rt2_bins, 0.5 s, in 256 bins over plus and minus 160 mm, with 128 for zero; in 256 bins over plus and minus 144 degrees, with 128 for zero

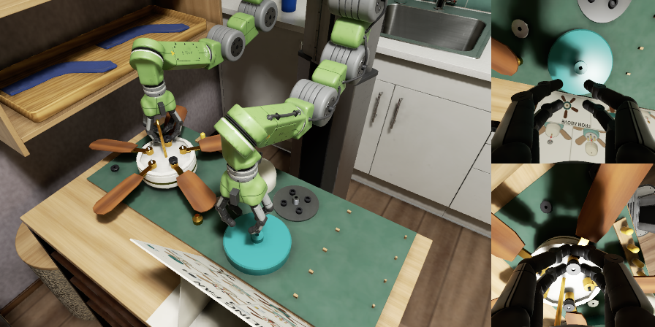R 525 -73 109, 0 0 -100, -98 19 0, 0, tips 19 -9 143, 18 3 141, -18 17 146, -18 -17 146. L 535 348 139, 0 0 -100, -50 87 0, 31, tips 19 23 146, 18 -24 147, -18 -23 146, -18 24 147. Base. Camera 812 760 786, -41 -59 -69, -81 59 -3

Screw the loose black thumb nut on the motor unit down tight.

0 118 139 128 128 128 72 217 128 112 136 128 153 142 128 151 141 128 105 142 128 128 128 128 128 128 192 128 128 128 128 128 128 128 128 128 128 128 128 128 128 128
